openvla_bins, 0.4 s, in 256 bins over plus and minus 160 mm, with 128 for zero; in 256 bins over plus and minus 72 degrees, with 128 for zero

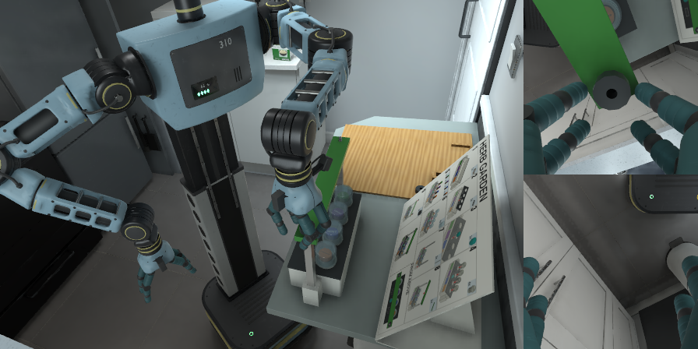R -250 277 943, 14 77 63, 80 -46 39, 112, tips 19 -66 131, 19 66 131, -19 66 131, -19 -66 131. L 72 105 669, 14 77 63, 67 39 -63, 37, tips 18 27 131, 19 -26 131, -19 -26 131, -19 26 131. Base. Camera 761, -14 -77 -62

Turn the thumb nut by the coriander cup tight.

128 128 128 128 128 128 255 128 128 128 128 128 128 128 128 128 128 128 128 140 128 126 116 60 72 85 128 128 128 128 128 128 128 128 128 128 128 128 128 128 128
